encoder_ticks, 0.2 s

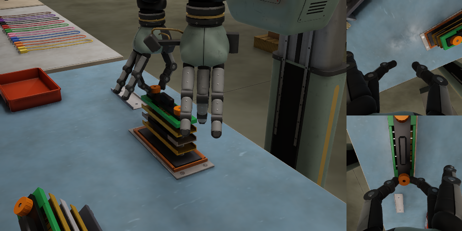R joints 136 -4 -135 115 -30 25 -159, 427 8 145, 0 1 -100, 100 4 0, 20, tips 0 -20 144, 23 89 140, 0 17 146, -23 89 140. L joints 135 47 -133 117 -70 22 -153, 475 285 206, 1 0 -100, -59 -81 -1, 33, tips 0 27 145, 23 -103 129, 0 -25 147, -23 -100 132. Torso joints 729. Base. Camera 813 776 488, -44 -78 -45, -87 50 -1
3594,2003,507,3355,1711,2329,242,20,0,-20,144,23,89,140,0,17,146,-23,89,140,3585,2583,536,3381,1247,2297,305,33,0,27,145,23,-103,129,0,-25,147,-23,-100,132,729,0,0,2048

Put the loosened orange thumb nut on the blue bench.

3613,2004,508,3359,1718,2344,250,5,0,-4,139,23,90,140,0,-5,136,-23,90,140,3585,2584,536,3383,1247,2296,306,34,0,26,145,23,-103,129,0,-25,146,-23,-103,129,729,0,0,2048
